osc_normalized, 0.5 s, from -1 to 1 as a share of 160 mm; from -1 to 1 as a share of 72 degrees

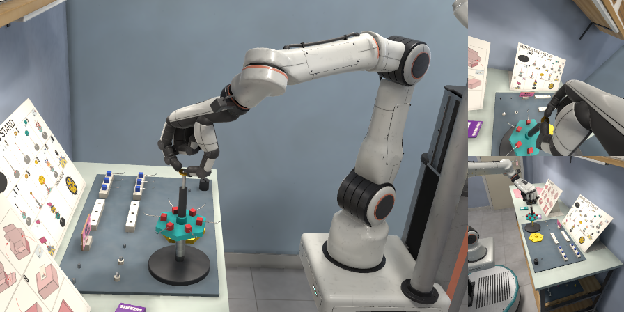R 535 139 250, 10 3 -99, 76 -64 6, 6, tips 24 46 155, 26 82 157, 9 63 91, -15 60 82, -31 59 74. Base. Camera 543 1111 721, -11 -91 -40, -99 8 9

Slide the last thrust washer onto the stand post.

[-0.001, -0.003, -0.168, 0.000, 0.000, 0.000, 1.00, 0.000, 0.000, 0.000, 0.000, 0.000, 0.000, 0.000, 0.000, 0.000, 0.000, 0.000, 0.000, 0.000, 0.000, 0.000, 0.000, 0.000, 0.000]
